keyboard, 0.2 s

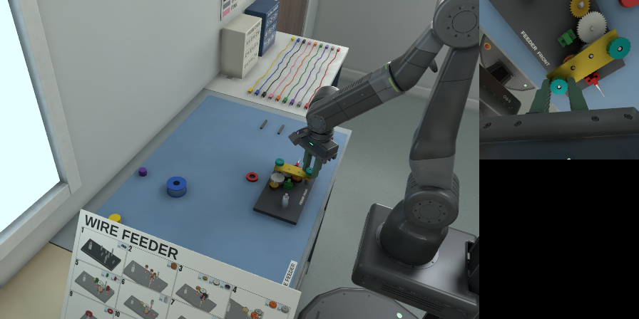R 257 765 882, -1 100 0, -60 0 80, 25. Base. Camera 1688, 4 64 77, 100 -7 0

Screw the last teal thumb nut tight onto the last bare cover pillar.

> e25 x5
